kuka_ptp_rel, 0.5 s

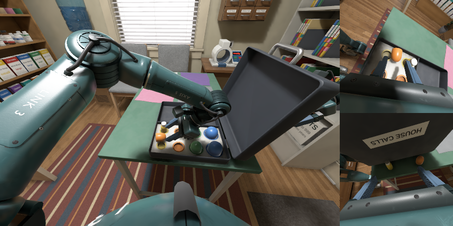R joints 76 68 -67 72 -47 93 -82, 479 -358 138, 1 77 -63, 100 -1 0, 110. L joints 109 -7 -115 87 -76 106 -172, 403 40 76, 7 66 -75, 97 14 22, 46. Torso joints 263. Base. Head 6 40. Camera 114 8 420, 76 7 -65, 10 -100 0

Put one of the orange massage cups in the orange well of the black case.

L: PTP_REL {A1 -0.60, A2 0.69, A3 -0.74, A4 0.82, A5 -0.73, A6 -0.80, A7 0.28}
